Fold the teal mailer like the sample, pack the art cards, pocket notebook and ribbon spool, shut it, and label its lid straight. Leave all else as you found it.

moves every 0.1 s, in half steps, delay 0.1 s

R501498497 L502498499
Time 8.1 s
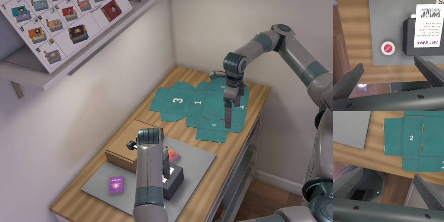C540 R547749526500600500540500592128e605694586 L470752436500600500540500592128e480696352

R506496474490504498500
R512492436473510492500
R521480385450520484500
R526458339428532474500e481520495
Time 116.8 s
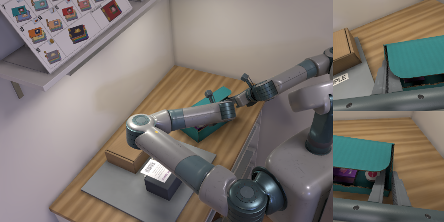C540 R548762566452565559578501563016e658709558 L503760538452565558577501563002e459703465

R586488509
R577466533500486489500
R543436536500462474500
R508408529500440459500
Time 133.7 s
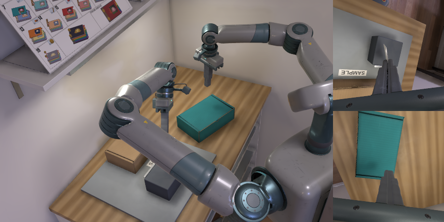C540 R525741574495600506437492577000e612676553 L476737485487587452481450416000e453661440

L524498563486630512500e584456567
L528498566489630515500e569466551
L531498569492630516500e551476535
L535498574494628516500e535482520
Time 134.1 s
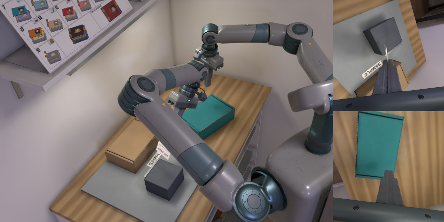C540 R525741574495600505437492577000e612676553 L480737495451581467435441452000e467653452

L539498577496628517500e518486508
L541496578501628517500e501490491
L548496578503630518500e482494477
L552496578508630518500e462502462
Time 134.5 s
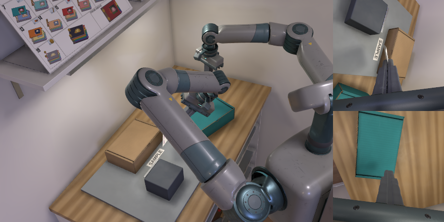C540 R525741574495600505437492577000e612676553 L486737507434575507425434506000e471649454

L561498578509624516500
L570498585507592512500
L581502596505556507500
L591506609502528504500
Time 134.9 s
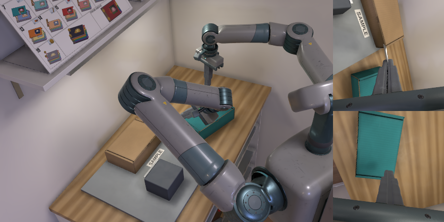C540 R525741574495600506437492577000e612676553 L494737520447568551450427547000e466650449

L598512615
L598520615
L594532610
L591542607
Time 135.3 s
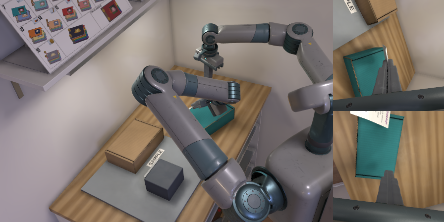C540 R525741574495600505437492577000e612676553 L509739538452567557458426552000e477653462

L583550600
L561538572
L534522540
hold
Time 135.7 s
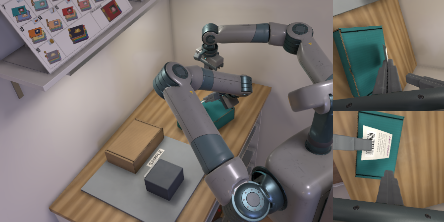C540 R525741574495600505437492577000e612676553 L522746555452567557458426552000e491661476

hold
hold
hold
hold
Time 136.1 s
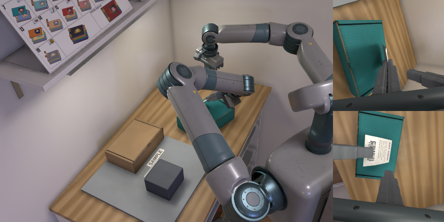C540 R525741574495600506437492577000e612676553 L524747557453567557458426552000e493662477

hold
L498498496
L496498495
hold
